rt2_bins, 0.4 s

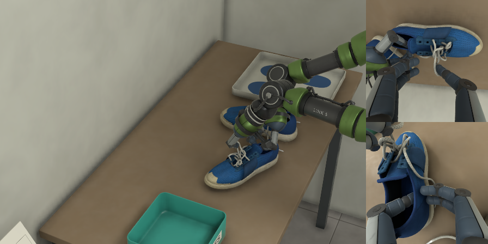R 497 38 44, 35 55 -76, 82 -57 -4, 1, tips 0 -17 128, 12 -2 125, -12 5 128. L 502 116 129, 28 -41 -87, 53 82 -22, 31, tips 0 25 146, 12 -23 147, -12 -23 147. Base. Camera 23 1438 1213, 37 -72 -59, -89 -45 -1

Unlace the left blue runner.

0 128 128 128 128 128 128 255 128 128 128 128 128 128 128 128 128 128 139 136 128 167 116 193 128 128 128 128 128 128 128 128 128 128 128 128
